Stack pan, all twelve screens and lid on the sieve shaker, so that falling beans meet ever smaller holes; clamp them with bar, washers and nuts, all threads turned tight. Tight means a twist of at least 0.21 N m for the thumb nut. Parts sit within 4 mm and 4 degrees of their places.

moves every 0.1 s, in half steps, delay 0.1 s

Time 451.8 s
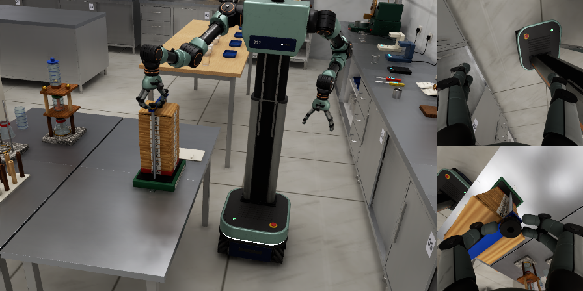C527 R431667669500600500431500428035t500473630i512525630m488526631e466626738 L635716753500600500411500546126t500575645i512426647m488426647e670632820

R502498502500384500500
R502498502500384500500
R500496502500386500500
R500496502500382500500
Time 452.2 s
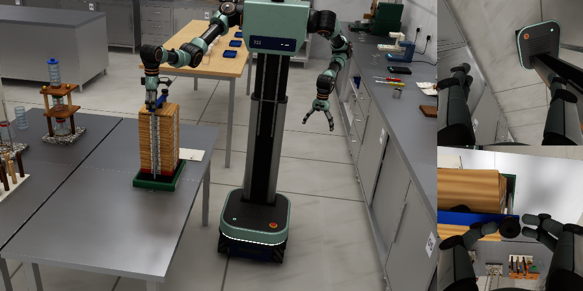C527 R431667669500600500507500400035t500473630i512525630m488526631e466626738 L635716753500600500411500546126t500575645i512426647m488426647e670632820

R502498502500382500500
R502498502500386500500
R502498502500386500500
R502498502500386500500
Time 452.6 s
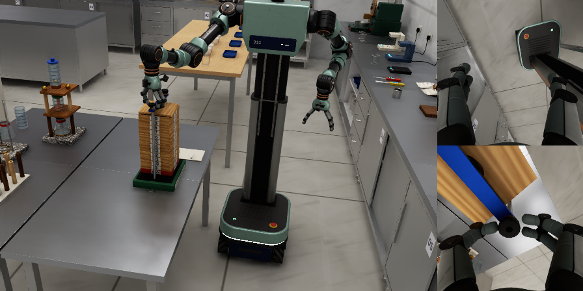C527 R431667669500600500580500440035t500473630i512525630m488526631e466626738 L635716753500600500411500546126t500575645i512426647m488426647e670632820

R502498502500386500500
R502498502500384500500
R502498502500386500500
R502498502500384500500
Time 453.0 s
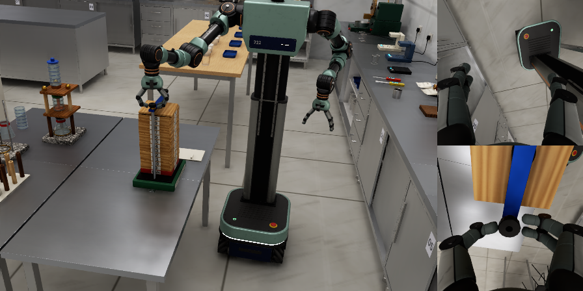C527 R431667669500600500598500519035t500473630i512525630m488526631e466626738 L635716753500600500411500546126t500575645i512426647m488426647e670632820

R502498502500390500500
R502498502498432500500
R502498502498474500500
R500496502500496500500
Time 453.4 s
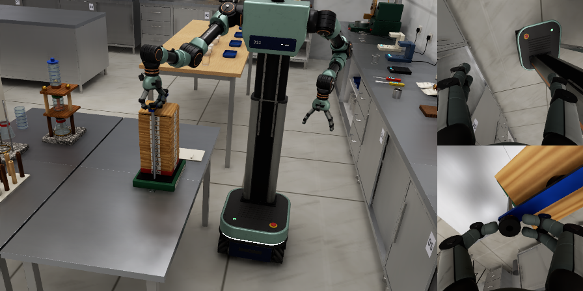C527 R431667669500600500562500578035t500473630i512525630m488526631e466627738 L635716753500600500411500546126t500575645i512426647m488426647e670632820

hold
hold
Rt500504500i500496500m500496500
R502498502t500505500i500495500m500495500
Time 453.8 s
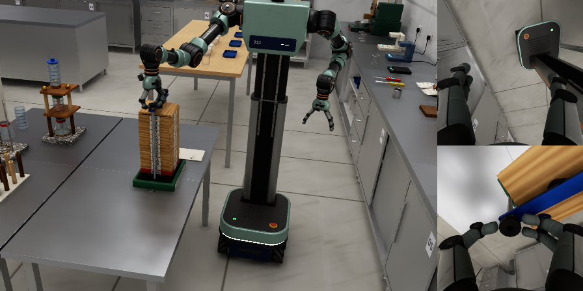C527 R431667669500600500561500579035t500473630i512525630m488526631e466626738 L635716753500600500411500546126t500575645i512426647m488426647e670632820

Rm500495500
Rt500503500i500495500m500495500
R502498502500502500500t500498500i500495500m500495500
R502498502500510500500i500495500m500495500
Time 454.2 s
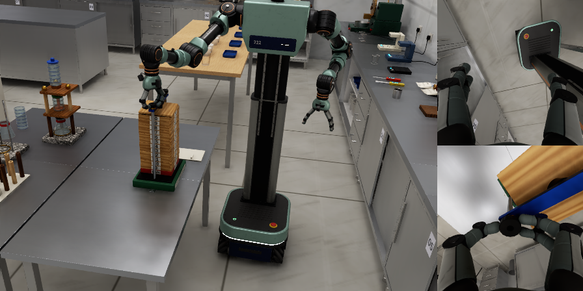C527 R431667669500600500561500579026t500477630i512520630m488520631e466626738 L635716753500600500411500546126t500575645i512426647m488426647e670632820

R502498502500548500500i500501500m500495500
R502498502500588502500t500505498i500498499m500498499
R500498500500612502500t500510496i500496497m500496497
R500500500500616500500t500512495i500492496m500492495
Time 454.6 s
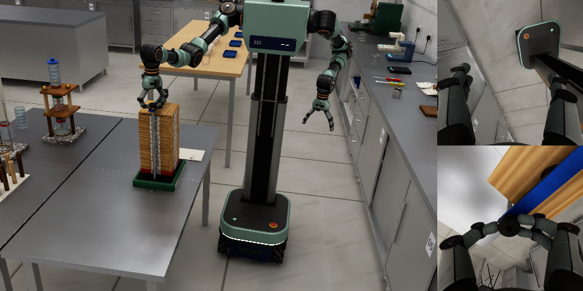C527 R431667669500600500583500555026t500475630i512519631m488517631e466627738 L635716754500600500411500546126t500575645i512426647m488426647e670632820

R502498502498614500500t500508497i500493497m500494497
R503498505500618500500t500508497i500492497
R502498509500618500500t500508496m500495498
R504498509500610500500
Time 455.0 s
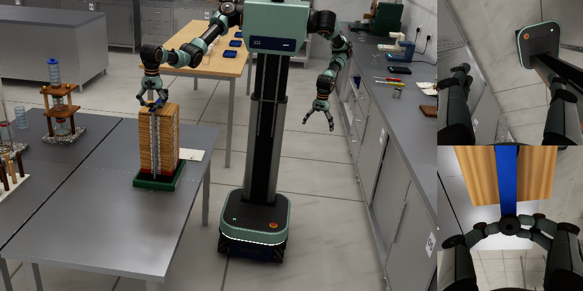C527 R430667668499600500597501475021t500478629i512518630m488515629e466626738 L634716753500600500411500546126t500575645i512426647m488426647e670632820

R507498508498584500500m500496498
R507498508500558498500
R503496503500474500500
R505496503
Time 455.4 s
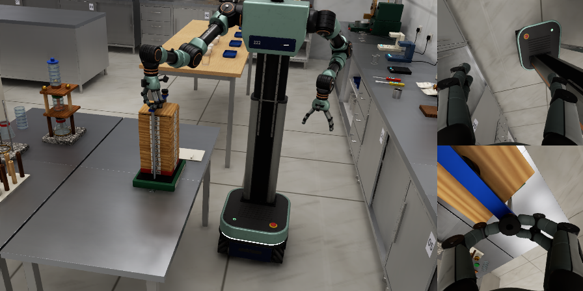C527 R430667669500600500564500423021t500478629i512518630m488515629e466626738 L634716753500600500411500546126t500575645i512426647m488426647e670632820

hold
Ri500491496m500497499
hold
hold
R503496503500500500500
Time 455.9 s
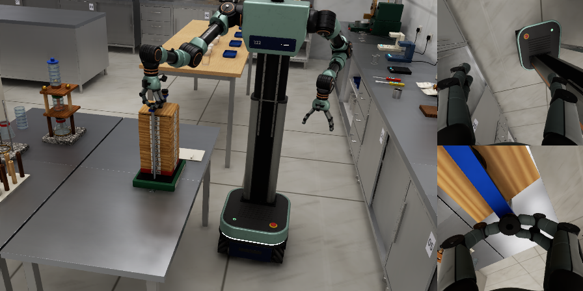C527 R430667668500600500578500437021t500479629i512519630m488514629e466626738 L634716753500600500411500546126t500575645i512426647m488426647e670632820

hold
hold
hold
R503496505500496500500t500505498i500494498m500498500
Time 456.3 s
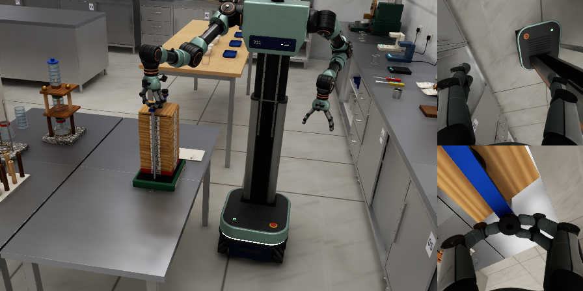C527 R430667668500600500577500436021t500479629i512519630m488514629e466626738 L634716753500600500411500546126t500575645i512426647m488426647e670632820

R505496505500494500500t500501500i500499500m500499500
Rt500499500i500501500m500501500
R505498505500494500500t500497500i500502500m500503500
R507498508500478500500t500496500i500503500m500504500
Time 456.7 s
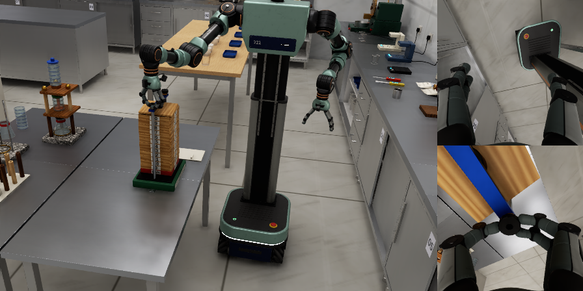C527 R430667669500600500578500438024t500477629i512520631m488515630e466626738 L634716753500600500411500546126t500575645i512426647m488426647e670632820

R508498508500466500500t500495500i500506500m500509500
R505498505500474500500t500495500i500505500m500510500
Rt500499500
Rm500503500
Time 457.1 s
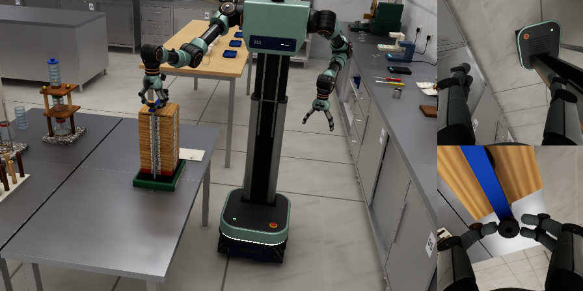C527 R431667669500600500588500452036t500472629i512525631m488524630e466627738 L635716754500600500411500546126t500575645i512426647m488426647e670632820

hold
R502496502t500508501i500495500m500496501
Rt500507501
Rt500505500i500495500m500495500
Rt500498499i500495500m500495500
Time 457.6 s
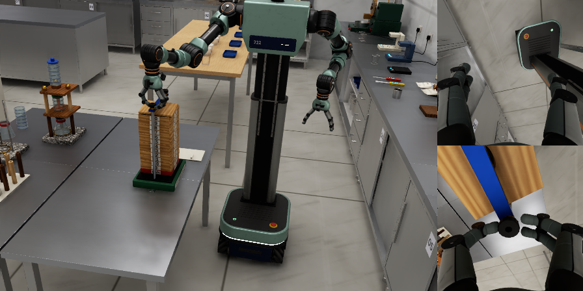C527 R431667669500600500588500452030t500476630i512523631m488524631e466627738 L635716753500600500411500546126t500575645i512426647m488426647e670632820

Ri500495500m500495500
Ri500495500m500495500
R502498502500504500500i500495500m500495500
R501498504500520500500i500495500m500495500
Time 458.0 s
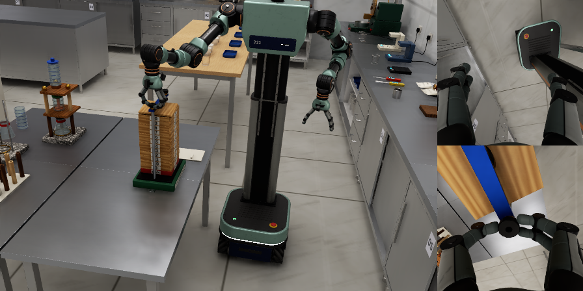C527 R431667669500600500588500452026t500474630i512517631m488518631e466627738 L635716753500600500411500546126t500575645i512426647m488426647e670632820

R499498504500538500500t500505499i500498499m500498499
R499498504500546500500t500511496i500494496m500494496
R500498502500548500500t500517493i500490494m500489494
R502498502500548500500t500517491i500488493m500487493
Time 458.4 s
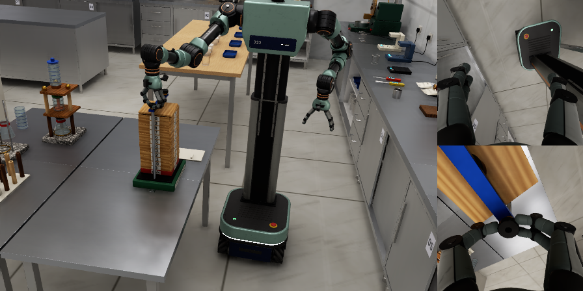C527 R431667669500600500575500434023t500475630i512515631m488517631e466627738 L635716753500600500411500546126t500575645i512426647m488426647e670632820

R500496500500546502500t500517491i500487493m500485492
R498496500500536502500t500516492i500488494
R498496500500524500500
R496496501498518500500i500491495
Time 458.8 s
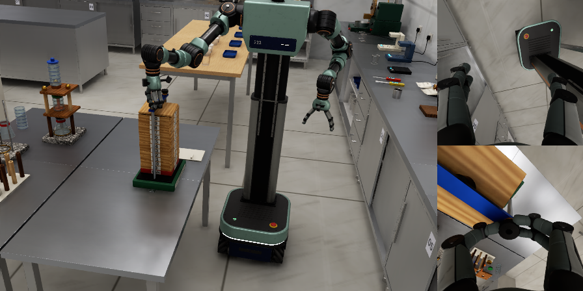C527 R432667670500600501551501414019t500478629i512512630m488517631e467627738 L635716753500600500411500546126t500575645i512426647m488426647e670632820

R496496501498518500500
R500498502500498500500
hold
hold
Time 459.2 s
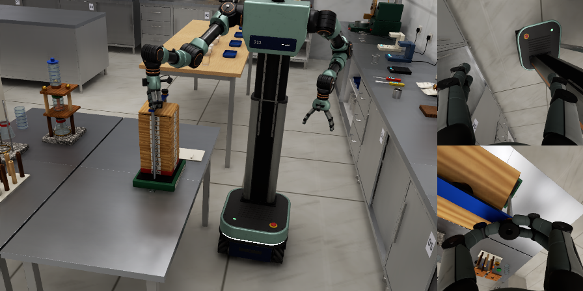C527 R432667670500600500545500411019t500478629i512511630m488517631e467627738 L635716753500600500411500546126t500575645i512426647m488426647e670632820

hold
R498498502
hold
Rt500512494i500494496m500488494
Rt500504498i500498499m500495498
R496498501t500499500i500501500m500501500
Rt500498500i500502500m500502500
R494500501500502500500t500497500i500503500m500503500
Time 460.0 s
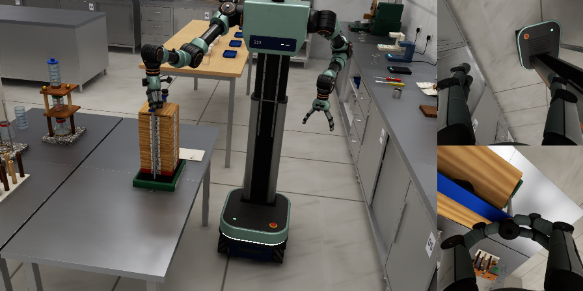C527 R432667670500600500547500412022t500477629i512513630m488519631e466627738 L635716753500600500411500546126t500575645i512426647m488426647e670632820

R492500500500506500500t500496500i500504499m500504499
R492498500500516500500t500492501i500513500m500507500
R494498501500554500500t500495501i500515500
R498498502498592500500t500499500i500514500
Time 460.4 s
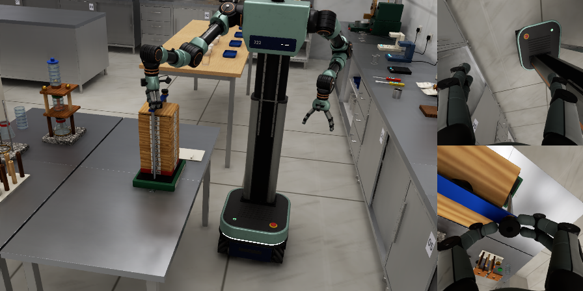C527 R430667669500600501538501407034t500471630i512521630m488524631e466626738 L635716753500600500411500546126t500575645i512426647m488426647e670632820

R502498502498612500500i500504500
R503496503500616500500t500502500i500499500
R502498502500618500500i500496500
R502498502500616500500t500501500
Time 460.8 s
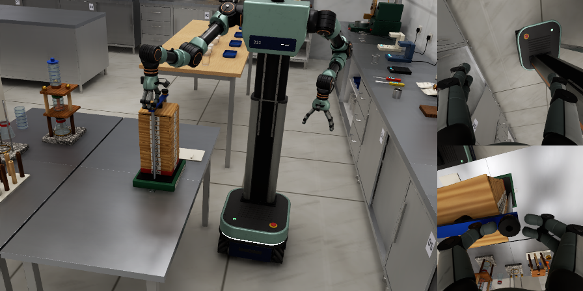C527 R430667669500600500460500408039t500472630i512528630m488526631e466626738 L635716753500600500411500546126t500575645i512426647m488426647e670632820

R502498502500618500500
R502498502500618500500
R502498502500616502500
R502498502500614502500
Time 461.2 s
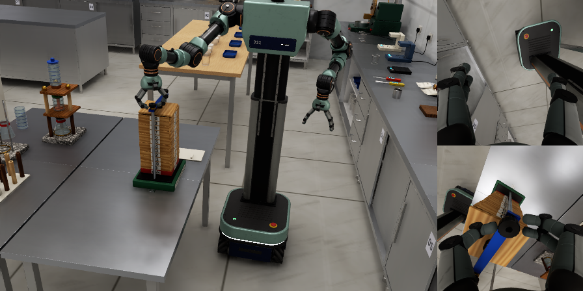C527 R430667669500600500405500469037t500472630i512526630m488526631e466626738 L635716753500600500411500546126t500575645i512426647m488426647e670632820

R502498502500616500500
R502498502500616500500
R500496502500614500500
R502496502500616500500
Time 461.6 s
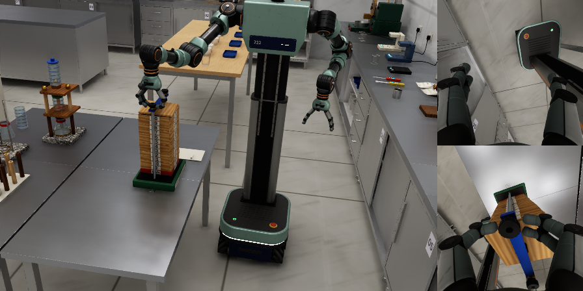C527 R430667669500600500414500551037t500472630i512526630m488526631e466626738 L635716753500600500411500546126t500575645i512426647m488426647e670632820

R502498502500616500500
R502498502500616500500
R502498502500614502500
R502498502500608502500
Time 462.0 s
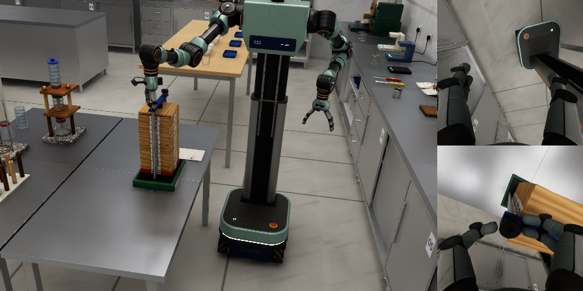C527 R430667669500600500481500598037t500472630i512526630m488526631e466626738 L635716753500600500411500546126t500575645i512426647m488426647e670632820

R502498502500568500500
R502498502500526500500
hold
R502498502500500500500
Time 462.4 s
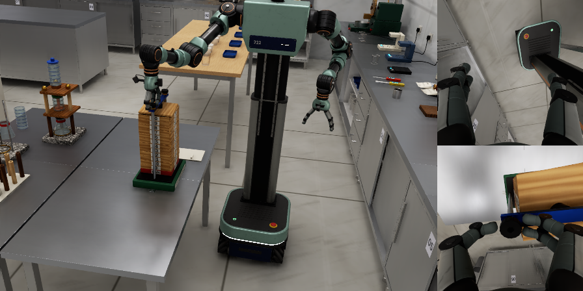C527 R430667669500600500522500598037t500472630i512526630m488526631e466626738 L635716753500600500411500546126t500575645i512426647m488426647e670632820

Rt500504500i500496501m500496500
Rm500495500
Rt500504500i500495500m500495500
Rt500503500i500495500m500495500
R500498502498498500500t500503500i500495500m500495500
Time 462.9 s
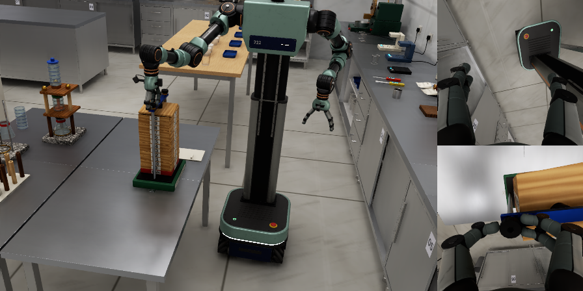C527 R430667669500600500522500598030t500476630i512523631m488522631e466626738 L635716753500600500411500546126t500575645i512426647m488426647e670632820

Ri500495500m500495500
R502498502500496500500t500498500i500495500m500500499
R502498502500484500500t500502498i500498498m500497498
R500498500500470500500t500508495i500494496m500493496
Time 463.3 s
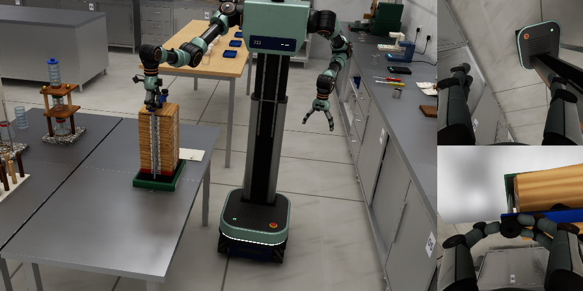C527 R430667669500600500520500598025t500477630i512518631m488520631e466626738 L635716754500600500411500546126t500575645i512426647m488426647e670632820

R500498500500456500500t500512494i500492495m500491496
R502496500500444500500i500491496m500491497
R502496502500434500500t500512494i500489495m500490496
R500496502498426500500t500512494i500488494m500490496
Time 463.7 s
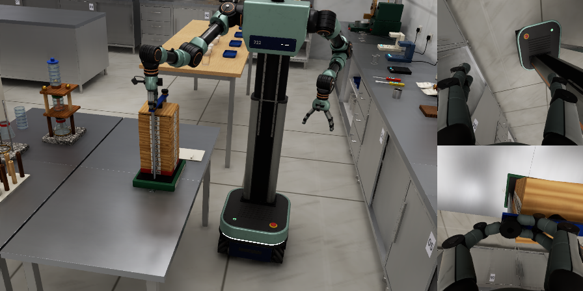C527 R430667669500600500491500600022t500479628i512518630m488517630e466626738 L635716753500600500411500546126t500575645i512426647m488426647e670632820

R498496502498414500500t500513493i500487493m500490495
R498496502500406502500i500487494
R498496502500394502500
R498496502500386500500i500488494
